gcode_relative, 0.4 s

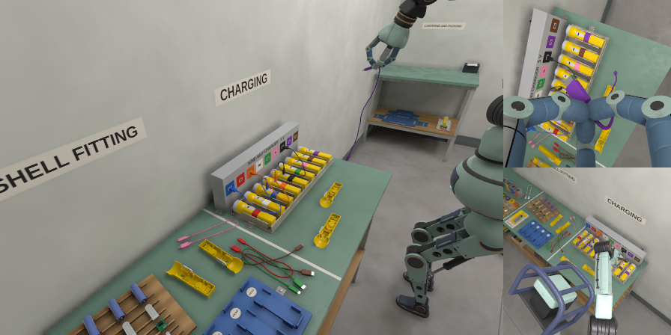R 425 215 467, 41 -8 -91, -89 17 -42, 0, tips 0 -6 131, 7 4 132, -9 3 133. Base. Camera 184 1257 679, 52 -67 -53, -80 -59 -4

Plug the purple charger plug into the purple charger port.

G91 G1 X-31.6 Y-8.3 Z-12.6
